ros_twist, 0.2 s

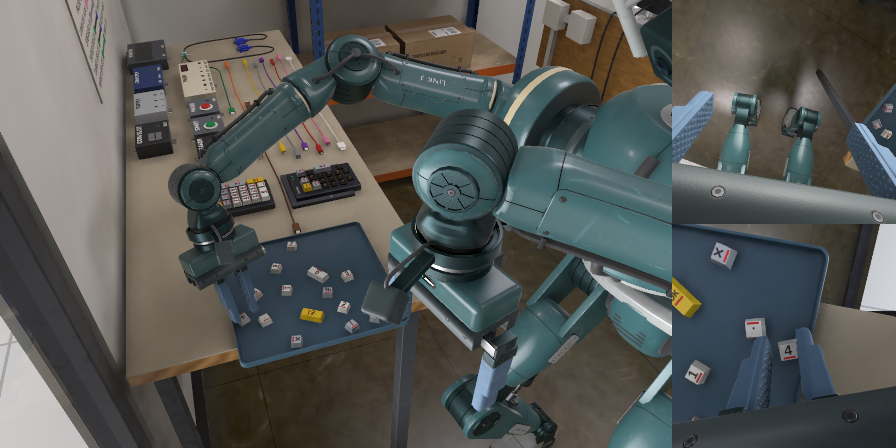R 566 -297 837, -5 35 -94, 99 14 0, 21. L 479 41 1047, 0 0 -100, 0 -100 0, 110. Base. Camera 714 264 1465, -38 -67 -64, -85 53 -4

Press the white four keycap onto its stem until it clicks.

right_twist: {linear: {x: 0.003, y: -0.002, z: -0.029}, angular: {x: 0.00, y: 0.00, z: 0.00}}
right_gripper: {position: 0.021}
left_twist: {linear: {x: 0.000, y: 0.000, z: 0.000}, angular: {x: 0.00, y: 0.00, z: 0.00}}
left_gripper: {position: 0.110}
cmd_vel: {linear: {x: 0.000, y: 0.000}, angular: {z: 0.00}}
